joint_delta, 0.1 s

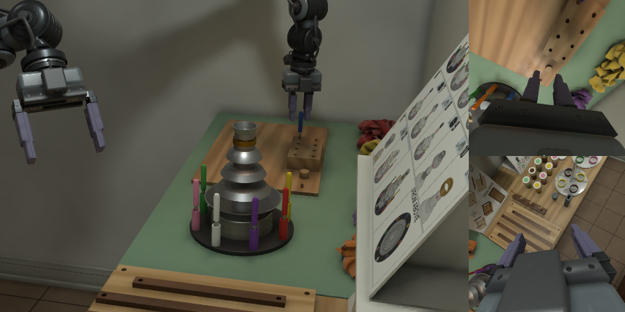R joints -19 58 -22 143 22 -88 61, 371 -335 1197, 56 -32 -77, -50 -87 0, 94. L joints 81 69 -123 91 -48 -4 62, 385 482 1018, 0 0 -100, 77 64 0, 29. Torso joints 771. Camera 1033 -952 1561, -47 79 -39, 86 52 2

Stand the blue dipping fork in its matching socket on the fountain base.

R501501500500499498501500 L475560522461507529386500
